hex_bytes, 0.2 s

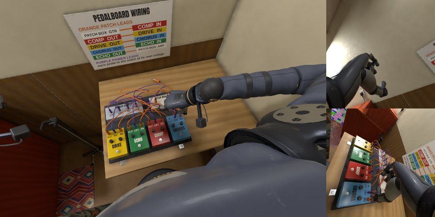R 43 543 288, 1 99 12, -99 -1 17, 24, tips 16 19 107, 17 73 108, 6 44 75, -10 40 66, -22 39 59. L -458 300 239, -37 50 78, 21 86 -45, 33, tips 15 -13 110, 15 -80 110, 7 -43 74, -10 -40 66, -21 -39 60. Base. Head -25 61. Camera 739, 0 87 49, 100 0 0

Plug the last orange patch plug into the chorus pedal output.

6E386283181E8809A5D198008008007F98197FE800800800800800800800800800800800800800800800A53800800800800800800800800800800800800800800800800800800800800
